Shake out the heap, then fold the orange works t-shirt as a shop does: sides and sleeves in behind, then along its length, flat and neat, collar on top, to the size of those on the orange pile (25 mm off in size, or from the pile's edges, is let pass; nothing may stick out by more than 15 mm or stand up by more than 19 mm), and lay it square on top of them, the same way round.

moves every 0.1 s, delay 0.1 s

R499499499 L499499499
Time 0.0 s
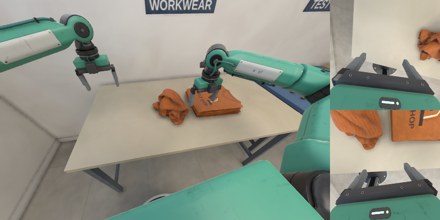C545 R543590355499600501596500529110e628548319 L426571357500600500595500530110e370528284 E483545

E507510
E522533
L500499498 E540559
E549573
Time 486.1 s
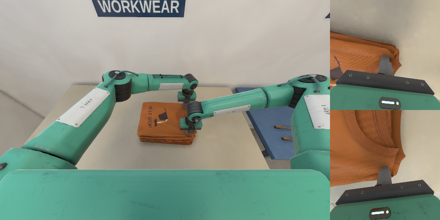C553 R530652323500600500600500502000e616564316 L530653372500600500600500502000e450570332 E500553

R505500499 L506499498
R503500499 L504500499
hold
R500499499
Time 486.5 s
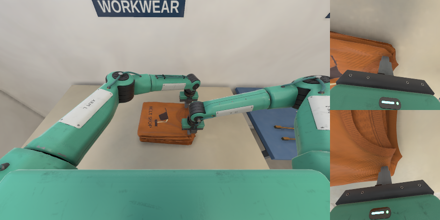C553 R532653323500600500600500502000e618563315 L533653372500600500600500502000e453571331 E500553

hold
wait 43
R499495499 L499493499
R499489499 L499488499
R498483499 L497482499
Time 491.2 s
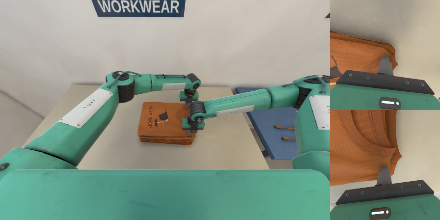C553 R532651323500600500600500502000e618563315 L533651372500600500600500502000e453571331 E500553

R495480499 L494480498
R489483499 L487483499
R483489500 L480489500e482492504
R479497500 L477497500e480495503
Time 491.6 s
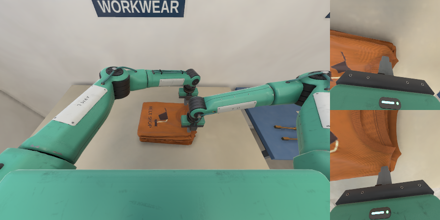C553 R530645323500600500600500502000e617560316 L529645372500600500600500502000e449567333 E500553

R478504500 L478503500e483500502
R484511499 L484511499e488506500
R490515499 L490515499
R497515499 L496515499
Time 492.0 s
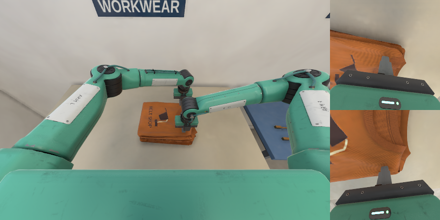C553 R523647323500600500600500502000e611561320 L522647372500600500600500502000e442565334 E500553

R500511499 L500510499
L500505499
L500501499
L499499499
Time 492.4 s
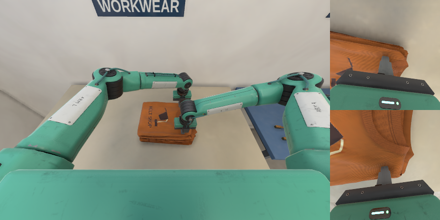C553 R522651323500600500600500502000e609564321 L522651373500600500600500502000e442568333 E500553

R499500499
hold
L499499499
L499500499
R499502499 L499502499
R500503499 L500503499
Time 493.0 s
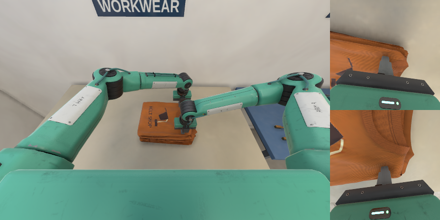C553 R522651323500600500600500502000e609564321 L522651373500600500600500502000e442569333 E500553

R502504499 L502503499
R504503499 L504502499
R506502499 L506501499
R508501499 L507500499
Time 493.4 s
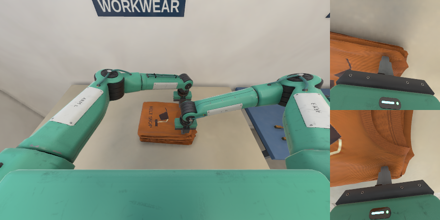C553 R523652323500600500600500502000e610565320 L523653373500600500600500502000e443570333 E500553

R508501499 L508500498
R508501499 L508499498
R508501499e505497497 L507499499
R507501499e506497497 L506499499
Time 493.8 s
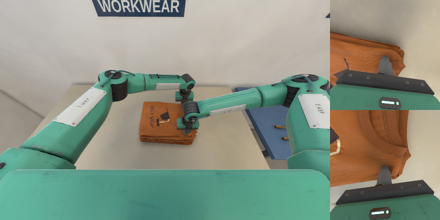C553 R526652323500600500600500502000e613565319 L526653373500600500600500502000e447570333 E500553

R506501498e503498498 L505500498
R504501498
hold
L499499500
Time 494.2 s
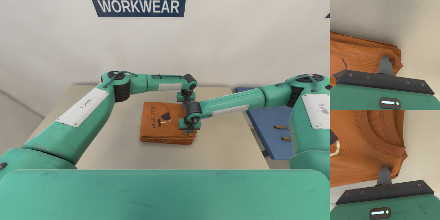C553 R528653323500600500600500502000e614564318 L528653372500600500600500502000e449571332 E500553

hold
L500499499
hold
R501500499
R502499499 L500498499
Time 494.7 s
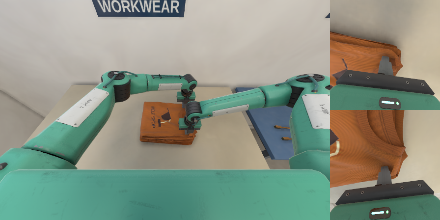C553 R528653323500600500600500502000e615564318 L528653372500600500600500502000e449571332 E500553

R503498499 L502497499
R505498499 L505497499
R506498499 L506498499
R506499499 L507499499
